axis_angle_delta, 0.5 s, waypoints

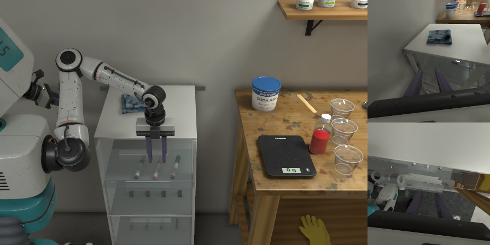R 211 -480 188, -1 0 -100, 0 -100 0, 38. L 492 -130 234, 37 -73 -57, -89 -46 1, 40. Camera -826 -576 1095, 81 0 -58, 0 -100 0

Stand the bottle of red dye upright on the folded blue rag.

right position: 5.3 0.0 0.0; rotation: 0.00 -1.00 0.07 0.4; gripper: 3.8
left position: 0.0 0.0 0.0; rotation: -0.81 -0.59 -0.06 0.3
